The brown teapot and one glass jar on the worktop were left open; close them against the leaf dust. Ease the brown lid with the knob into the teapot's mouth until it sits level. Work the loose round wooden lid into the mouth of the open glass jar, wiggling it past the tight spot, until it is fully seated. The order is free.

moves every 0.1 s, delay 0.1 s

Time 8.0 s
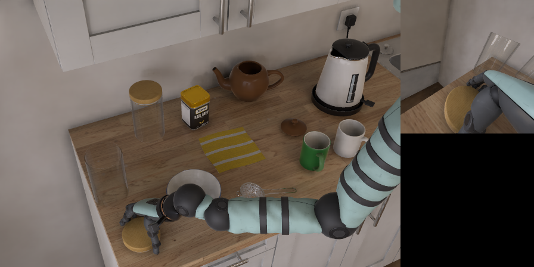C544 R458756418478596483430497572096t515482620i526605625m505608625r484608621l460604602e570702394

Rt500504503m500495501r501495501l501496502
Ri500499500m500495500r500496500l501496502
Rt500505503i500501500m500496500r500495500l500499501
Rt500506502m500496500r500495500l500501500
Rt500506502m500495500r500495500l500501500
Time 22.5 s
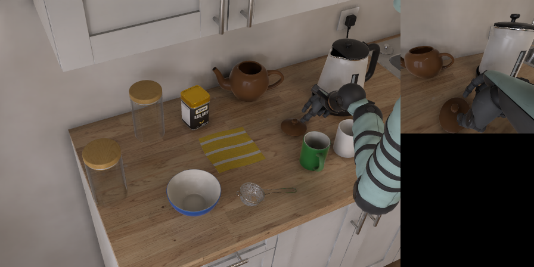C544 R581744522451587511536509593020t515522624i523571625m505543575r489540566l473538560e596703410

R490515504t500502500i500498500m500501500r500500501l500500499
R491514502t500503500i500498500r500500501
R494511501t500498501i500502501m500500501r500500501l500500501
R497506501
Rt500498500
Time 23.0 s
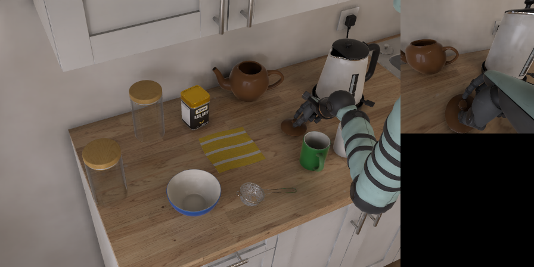C544 R577751524451587510536509593014t515526624i522567625m505544574r489540566l473538559e595703410

hold
Rt500503500i500497500
Rt500505500i499494500
Rt500505500
Rt500505500i499494500
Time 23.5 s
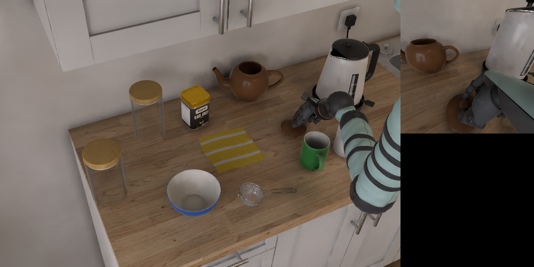C544 R576751524451587511536509593011t515528624i522564626m505543574r489540566l473538560e595703410

Rt500504500i499494500
Rt500501500i500498500
Rt501506498i500492497m500500499r500500499l500500499
Rt501513496i499486494m500500497r500500497l500500497
Rt502519494i499481492
Rm500500497r500500497l500500497
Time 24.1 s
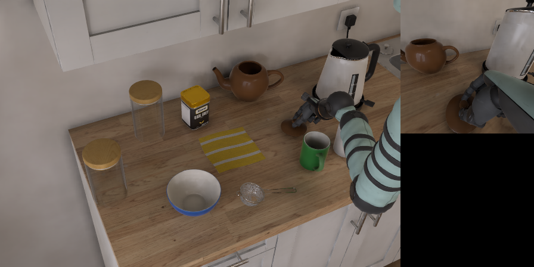C544 R576751524451587511536509593006t515530624i522560626m505543573r489540565l473538558e595703410

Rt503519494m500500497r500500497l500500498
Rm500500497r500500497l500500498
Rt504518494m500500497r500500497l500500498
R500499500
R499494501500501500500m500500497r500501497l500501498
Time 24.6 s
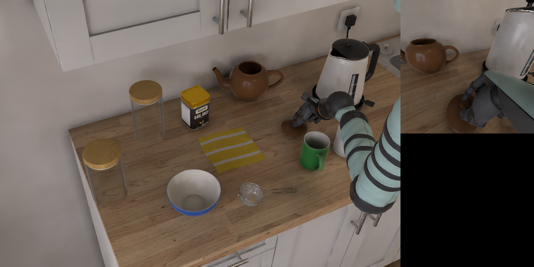C544 R576751524451587511536509593005t513532624i522559625m505544568r489540560l473538555e595703410

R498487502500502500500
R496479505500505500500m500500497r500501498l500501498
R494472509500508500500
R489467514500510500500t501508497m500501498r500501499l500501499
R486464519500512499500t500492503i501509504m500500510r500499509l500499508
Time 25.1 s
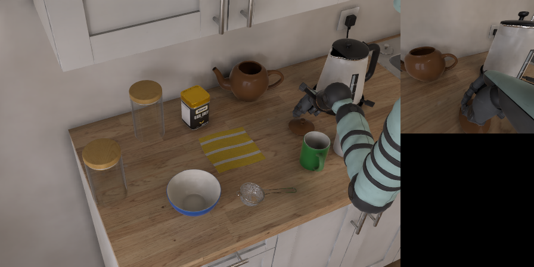C544 R574741527452586515545509589000t515541621i521550622m505544564r488541557l473539552e593702412

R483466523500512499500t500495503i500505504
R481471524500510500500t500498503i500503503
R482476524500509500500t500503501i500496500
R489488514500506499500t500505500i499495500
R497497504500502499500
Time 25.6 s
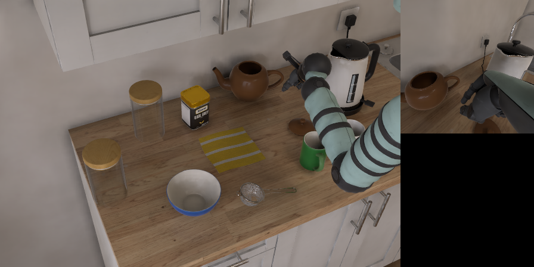C544 R565724540456586525561509579000t515538625i521553626m505544574r489540566l473538560e584698426

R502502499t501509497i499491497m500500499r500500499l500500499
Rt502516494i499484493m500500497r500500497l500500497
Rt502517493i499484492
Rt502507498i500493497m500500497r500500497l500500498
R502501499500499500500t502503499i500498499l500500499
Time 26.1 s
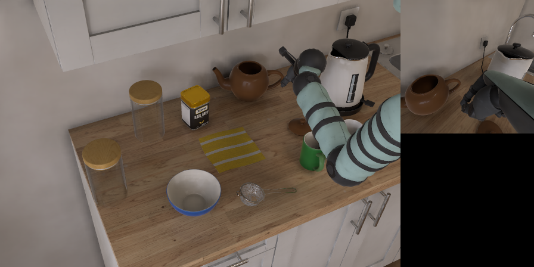C544 R565725540457587525562509578000t513542624i521549625m505544572r489540563l473538557e584697426

R506505495500498499500t502494500i501507501m500500501r500500501l500500501
R512511491499496498500t501484500i502517501m500500503r500500503l500500502
R518517487499494498500t501480501i502521501m500500504r500500504l500500503
R523522483499492497500i501515500
R527527478499490497500t500493500
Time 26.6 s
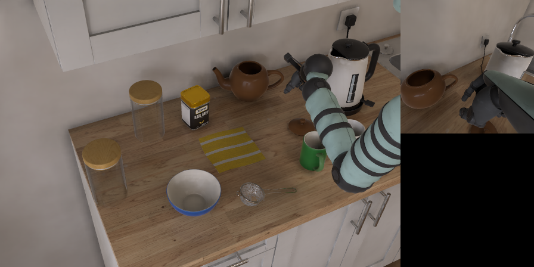C544 R572730535458588520556508583015t515526624i522568626m505544574r489540565l473538559e589700419

R529526477499490497500
R528521477498491497500
R522514482498493498500i500499500
R516507488499496499500
R509502493500498499500
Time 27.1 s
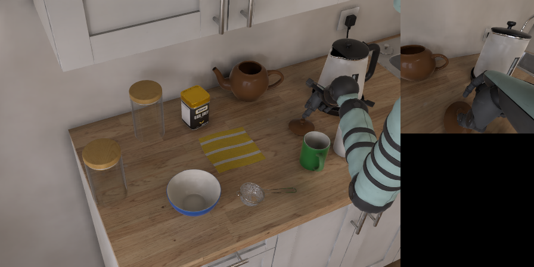C544 R585741524460591512543507590021t515522624i523571626m505544574r489540566l473538560e595703410

R504501496
R502501499
R501500500
hold
hold
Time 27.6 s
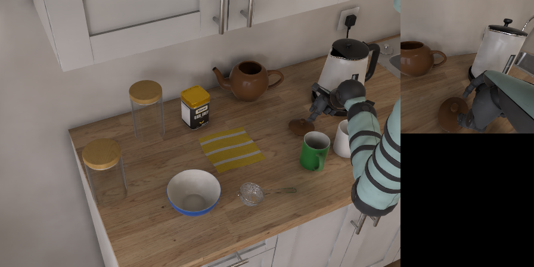C544 R588742522461591511541507591020t515522624i523570626m505544574r489540566l473538560e595703409

hold
R497506502t500501500
R494511504i500499500
R492515505t501502500i500496499
R492517504t500507499i499491498m500500498r500500498l500500498
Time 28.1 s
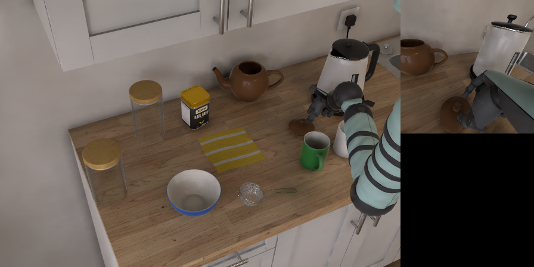C544 R586745523461591511541507591019t515522624i523570626m505544574r489540566l473538560e595703409

R493515503t500502500i500499500m500500499r500499500l500499500
R495511501t500504499i500497499r500500499
R498505501t500498501i500505501m500500501r500500501l500500501
hold
R500500500
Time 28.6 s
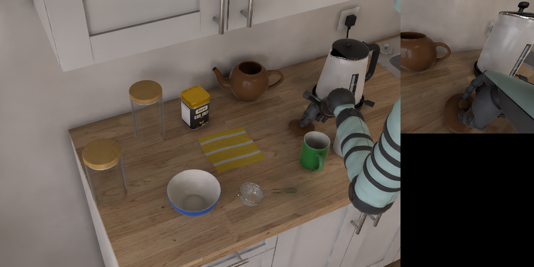C544 R583751524461591511541507591014t515526624i522567625m505544574r489540565l473537559e594703410

Rt500502500i500499500
Rt500506500i500495500
Rt500506500
Rt500505500i500496500
Rt500504500i500495500
Rt500505500i500495500
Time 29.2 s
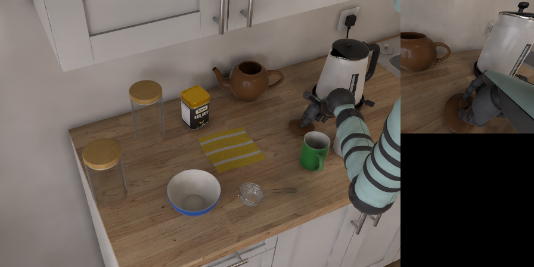C544 R583751524461591511541507591008t515531625i522563626m505544574r489540566l473538560e594703410

Rt500501500i500499500
Rt501508497i500493497m500500499r500500499l500500499
Rt502515495i499487495m500500497r500500497l500500497
Rt502519493i499482493
Rm500500497r500500497l500500498
Rm500500497r500500497l500500498
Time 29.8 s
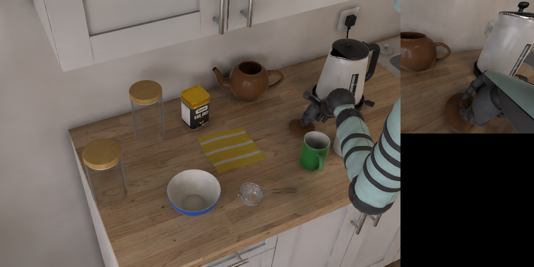C544 R583751524461591511541507591004t514533624i522561625m505544572r489540563l473538557e594703410

Rm500500497l500500498
Rt505516495i499482493m500500497r500500497l500500498
hold
R500499500m500500497r500501497l500501498
R499494501
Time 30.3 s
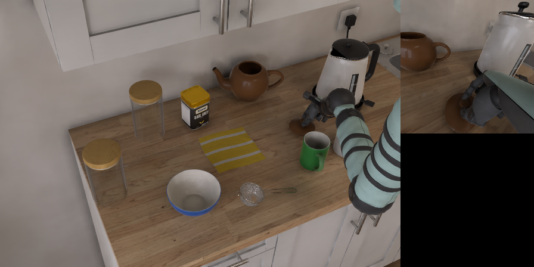C544 R583751524461591511541507591004t513534624i522561625m505544567r489540559l473538554e594703410

R498487503500502500500m500500497r500501498l500501498
R495478506500504500500
R491470510500506500500
R487465516500508500500t506517494m500501499r500501499l500501499
R483464520500509500500
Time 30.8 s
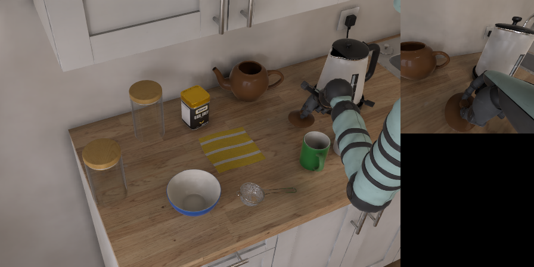C544 R581742527461591513547507588004t513534624i522561625m505544564r488541557l473539552e593702412

R479466524500508500500
R476470526499508499500
R474473529499508499500
R471476532500508500500
R471481534500509499500
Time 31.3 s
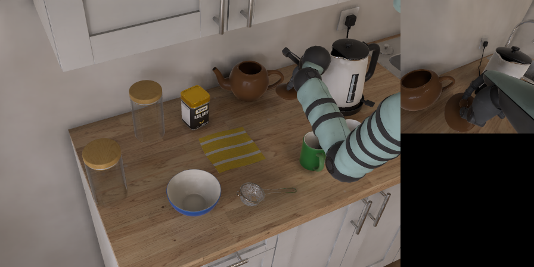C544 R569724540464591519560507580004t514534624i522561625m505545563r488542556l472540551e582695431

R470484535499509499500
R472490532500508499500
R476496528500507499500
R482501519500505500500
R489501513500503500500
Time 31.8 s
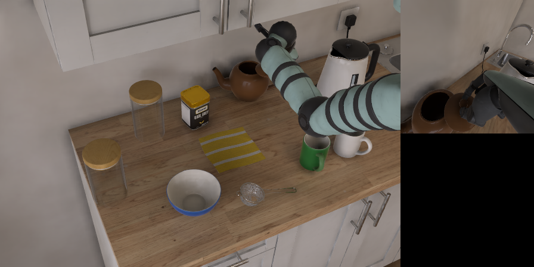C544 R553717559468591524572507569004t514534624i522561625m505545563r488542556l472540551e566677452

R495503506
R497501503501501500500
R500500501
R500500500
hold
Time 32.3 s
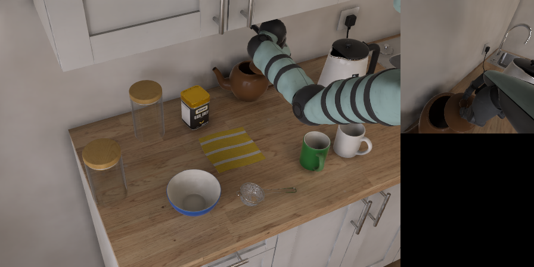C544 R550718562469591526574507567004t514534624i522561625m505545563r488542556l472540551e564675454

hold
R495501504
R489501509
R485501512
R484503512
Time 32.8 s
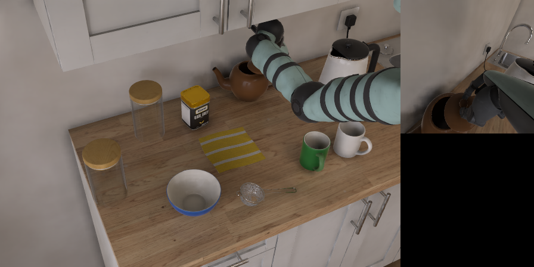C544 R547719564469591526574507567004t514534624i522561625m505545563r488542556l472540551e562671457

R486505511
R489506509
R494507505
R498508501
R500508500
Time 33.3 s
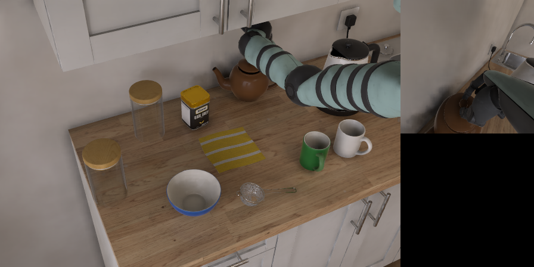C544 R541722569469591526574507567004t514534624i522561625m505545563r488542556l472540551e560666460

R500507500
R500503500
hold
hold
R500501500
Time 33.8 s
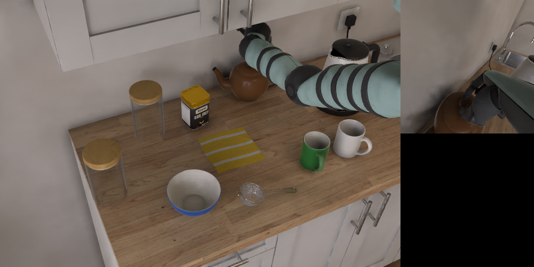C544 R541724569468591526574507567004t515534624i522561625m505545563r488542556l472540551e560666460

Rt504513496i499486495
Rt501504499i499495499
Rt500499500i500501500
hold
Ri500501500
Rt500499500
Rt500497500i500503500
Rt500494500i500505500m500499503r500499503l500499502
Rm500499507r500499505l500499504
Ri500502500m500498507r500499506l500499504
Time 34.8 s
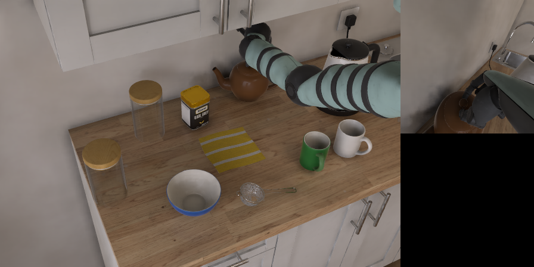C544 R541725569469591526574507567013t514528624i522567626m505544565r488542557l472539552e560666460

R501499500t501498500m500500506r500499506l500499505
R502495499t501497500i500502500m500500504r500499505l500499504
R504490496i500501500m500501503l500499503
R507486489t500495500i500504500m500500502
R509485481t500498500i500502500r500500501l500500501
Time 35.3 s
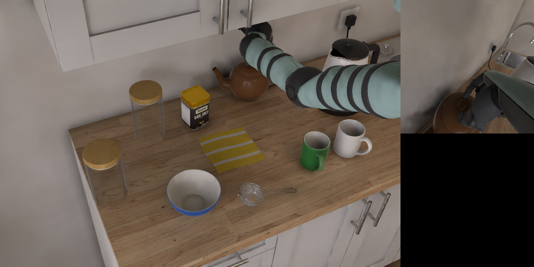C544 R542722568468591526574507567018t515524624i522569626m505543573r489540565l473538558e560667459

R511490471t500496500i501504500
R511496464t500499500i500501500
R510500464t500495500i501504500
R508501470t500498500i500501500
R506500478t500495500i500504500
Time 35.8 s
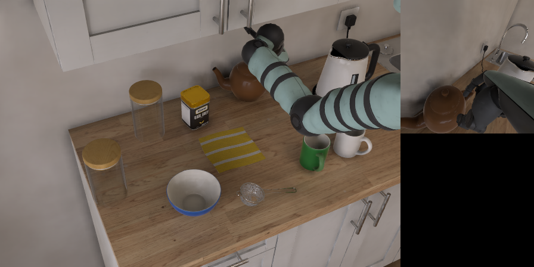C544 R548717552468591526574507567024t515520624i523573626m505543574r489540566l473538559e563680447

R505501485t500494500i501507500
R502501494t500493500
hold
hold
Ri500501500
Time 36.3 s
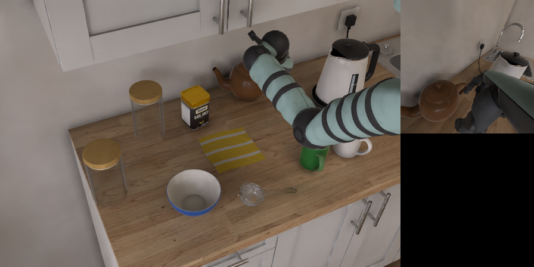C544 R550718545468591526574507567036t515511624i524581626m505543574r489540566l473538559e564684443

hold
hold
hold
hold
hold
